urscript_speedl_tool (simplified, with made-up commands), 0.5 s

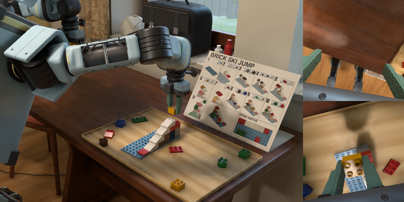R 97 601 1324, 0 100 1, 70 0 -72, 31. L -321 466 1524, 0 100 0, 80 0 -60, 110. Base. Camera 711, 1 39 92, 100 -2 0

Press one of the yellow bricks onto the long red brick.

right: speedl(in_tool([-0.029, 0.036, 0.001, 0.02, 0.00, -0.14]), a=5)
right: rq_move(255)
left: speedl(in_tool([0.000, 0.000, 0.000, 0.00, 0.00, 0.00]), a=5)
left: rq_move(0)
set_base([0.000, 0.000, 0.000])
